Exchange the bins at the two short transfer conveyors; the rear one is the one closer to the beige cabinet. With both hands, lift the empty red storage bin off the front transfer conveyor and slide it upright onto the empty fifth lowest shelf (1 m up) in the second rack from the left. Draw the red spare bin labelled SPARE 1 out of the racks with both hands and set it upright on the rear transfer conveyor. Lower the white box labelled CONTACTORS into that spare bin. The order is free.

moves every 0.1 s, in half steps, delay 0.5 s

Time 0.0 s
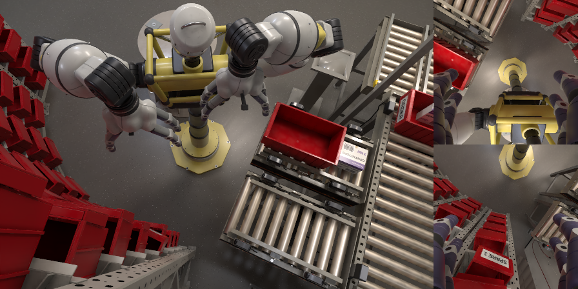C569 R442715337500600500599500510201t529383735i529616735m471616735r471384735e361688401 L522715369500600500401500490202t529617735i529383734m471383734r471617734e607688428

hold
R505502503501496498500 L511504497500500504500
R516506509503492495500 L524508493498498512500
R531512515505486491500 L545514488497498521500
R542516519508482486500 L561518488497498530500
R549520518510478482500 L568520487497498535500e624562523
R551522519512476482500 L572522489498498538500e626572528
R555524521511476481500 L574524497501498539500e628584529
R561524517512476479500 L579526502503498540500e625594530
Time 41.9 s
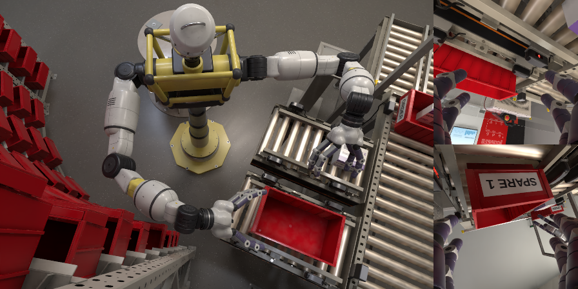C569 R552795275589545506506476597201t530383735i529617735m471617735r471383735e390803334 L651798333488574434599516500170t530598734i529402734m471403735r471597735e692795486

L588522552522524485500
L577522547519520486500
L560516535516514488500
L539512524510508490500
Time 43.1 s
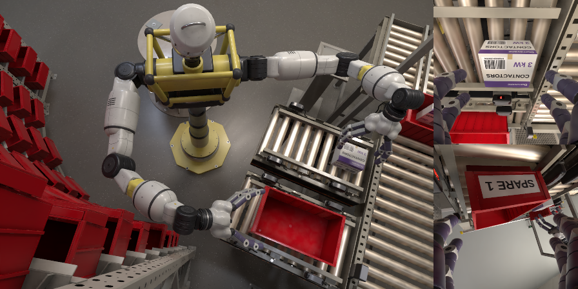C569 R552795275589545507505475597201t530383735i529617735m471617735r471383735e390804334 L693808362484593466591501459170t530598734i529402734m471403735r471597735e692796487

hold
hold
L500512496t500495500i500505500m500504500r500496500
L499528490
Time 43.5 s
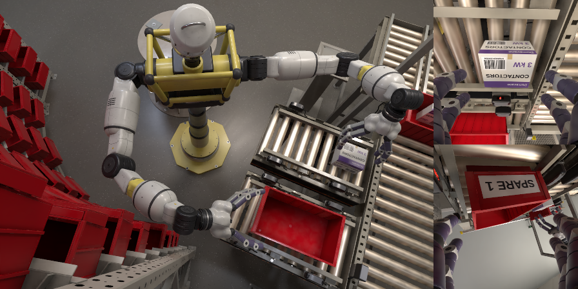C569 R552795275589545507505475597201t530383735i529617735m471617735r471383735e390804334 L693808362486593467592500460170t530598734i529402734m471403735r471597735e692795487

L499548493t500497500i500501500m500499500r500501500
L501560498t500495501i500505501m500504501r500496501
L502566501t500498500i500506500m500504500r500496500
L501568503t500498500i500505500m500504500r500496500
L499558502t500499499i500504499m500503499r500497499
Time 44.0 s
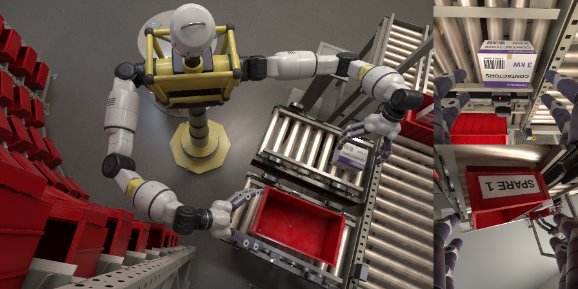C569 R551795275589545507505475597201t530383735i529617735m471617735r471383735e390804334 L693809361486593467592500460168t530597734i529403734m471403735r471597735e692795487

R500500500 L499544502t500498500i500505500m500504500r500497500
L500524500t500498500i500505500r500496500
L502508501500500500500t500497500i500506500m500505500r500495500
Lt500496500i500506500
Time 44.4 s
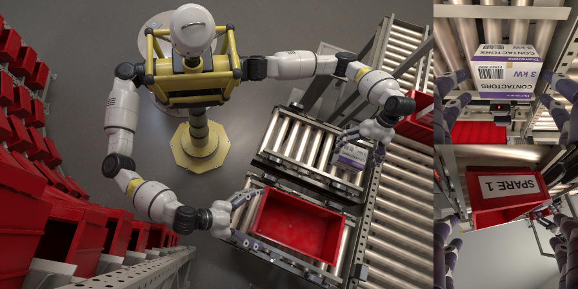C569 R552795275589545507505475597201t530383735i529617735m471617735r471383735e390804334 L693821360486593467592500460156t530591735i529409735m471407735r471593735e691799490

Lt500496500i500506500m500504500r500496500
L500500500t500497500i500506500m500505500r500495500
Lt500497500i500501500
Lt500496500m500505500r500501500
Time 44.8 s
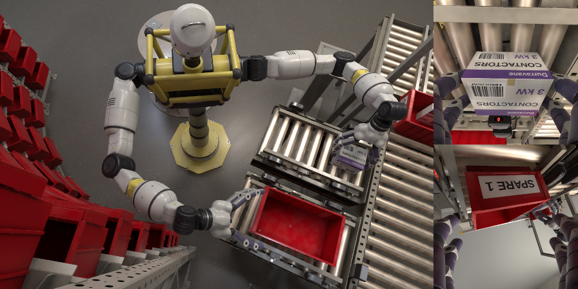C569 R552795275589545507505475597201t530383735i529617735m471617735r471383735e390804334 L693831360486593467592500460148t530589735i529415734m471412735r471589735e691803494

Lt500496500m500505500r500501500
Lt500501500m500505500
L500496500t500494500i500511500m500509500r500489500
L498478499t500484501i500524500m500522500r500476500
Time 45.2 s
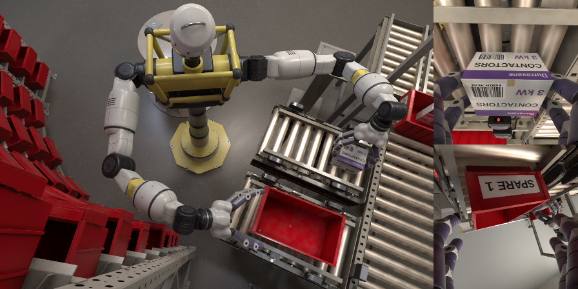C569 R552795275589545507505475597201t530383735i529617735m471617735r471383735e390804334 L693831361486593467592500460139t530585734i529420734m471417735r471584735e691803494

L497454496t500474500i500535498m500533498r500464499
L491424491i500535498m500533498
L484402484
L473398474
L464400462
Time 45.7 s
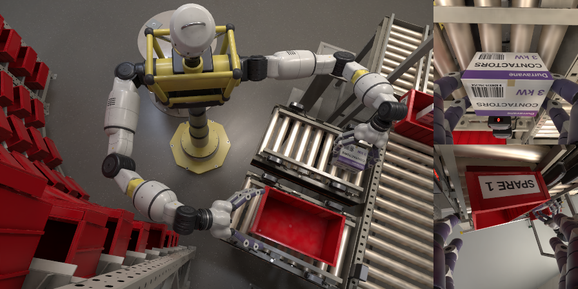C569 R552795275589545507505475597201t530383735i529617735m471617735r471383735e390804334 L693831361486593467592500460137t530584734i529421734m471421735r471583735e691803494

R500500500 L452408451
L445418442e493428442
L438428434e490428440
L432432429e485424439
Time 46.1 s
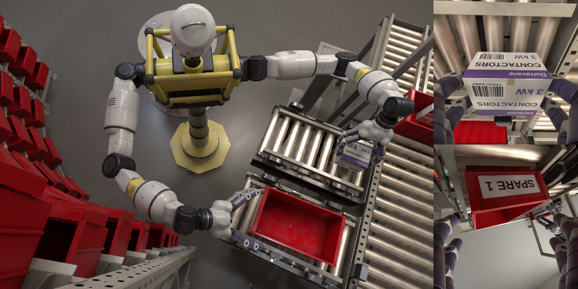C569 R552795275589545507505475597201t530383735i529617735m471617735r471383735e390804334 L692817359485593467592500460131t530580735i529424735m471423735r471580735e691797488

L428446427
L430456428498498499500
L428464424
L428470424
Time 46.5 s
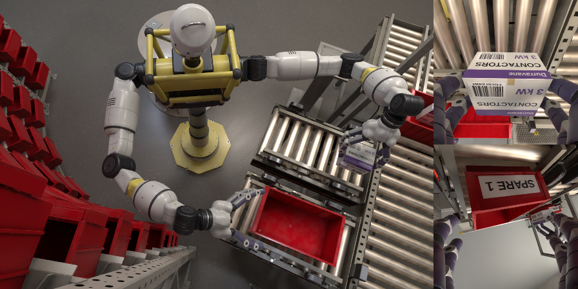C569 R552795275589545507505475597201t530383735i529617735m471617735r471383735e390804334 L683799349485594468592500460131t530580735i529424735m471423735r471580735e691784476

L426474423e474454443
L424478422496498500500e472452443
L425482420e468458442
L427488421e466464438
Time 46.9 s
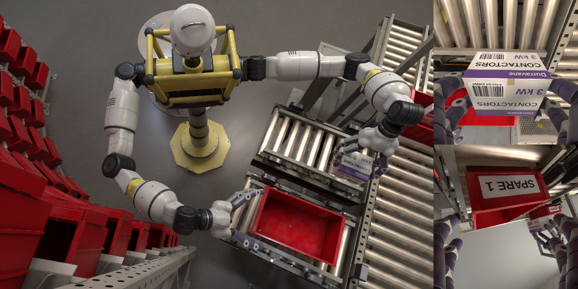C569 R552795275589545507505475597201t530383735i529617735m471617735r471383735e390804334 L667787333486594469592501461131t530580735i529424735m471423735r471580735e687768461

L427492421e465468440
L424494422e463470439
L424496422496498500500e459472437
L425500420e458476436
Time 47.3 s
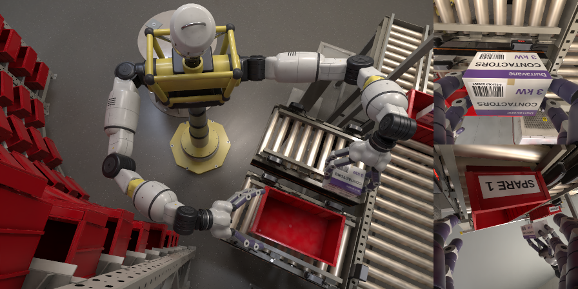C569 R552795275589545507505475597201t530383735i529617735m471617735r471383735e390803334 L651782316486594468592501461131t530580735i529424735m471423735r471580735e681757446

L425506420e456482435
L429512422e454486438
L432518429e457490442
L438522434e461496447
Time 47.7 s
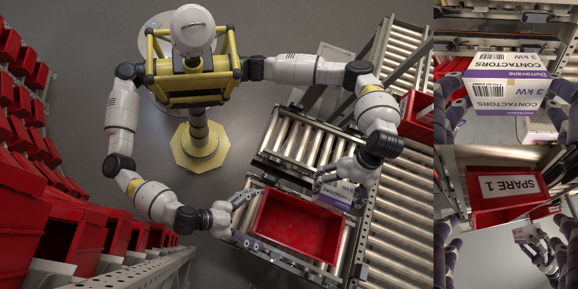C569 R552795275589545508505475597201t530383735i529617735m471617735r471383735e390804334 L635781299486594469592501462131t530580735i529424735m471423735r471580735e672749431

L453524449e473502462
L469524465e485506478
L488512484e498504495
L499498497
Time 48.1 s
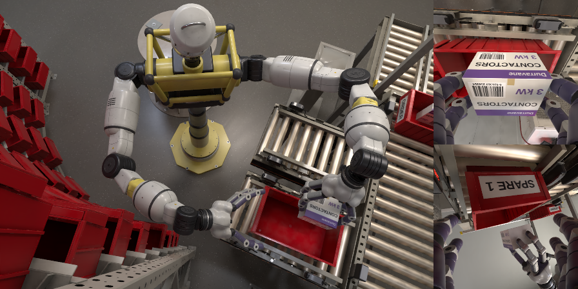C569 R552795275589545507505475597201t530383735i529617735m471617735r471383735e390804334 L619783282487594468593501463131t530580735i529424735m471423735r471580735e661744415

hold
hold
hold
hold
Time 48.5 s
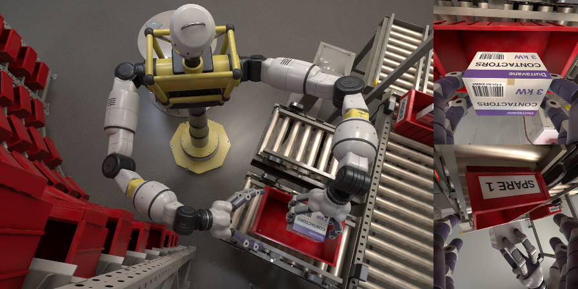C569 R552795275589545507505475597201t530383735i529617735m471617735r471383735e390804334 L607790270487594468593500463131t530580735i529424735m471423735r471580735e653743405

hold
hold
L498496499
hold
